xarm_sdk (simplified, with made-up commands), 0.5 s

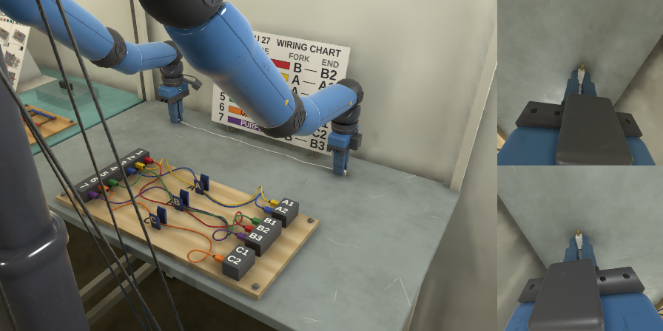R 643 -249 867, 5 -1 -100, -100 0 -5, 11. L 646 336 865, 0 0 -100, 100 0 0, 11. Base. Camera -378 -611 1534, 71 46 -53, 54 -84 0
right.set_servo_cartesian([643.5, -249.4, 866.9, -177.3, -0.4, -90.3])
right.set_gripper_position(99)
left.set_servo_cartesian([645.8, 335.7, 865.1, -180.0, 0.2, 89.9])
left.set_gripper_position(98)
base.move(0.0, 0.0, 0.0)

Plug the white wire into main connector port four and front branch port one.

right.set_servo_cartesian([618.5, -251.1, 918.2, -176.7, -0.9, -90.3])
right.set_gripper_position(0)
left.set_servo_cartesian([620.6, 333.7, 916.7, -180.8, -0.1, 89.9])
left.set_gripper_position(0)
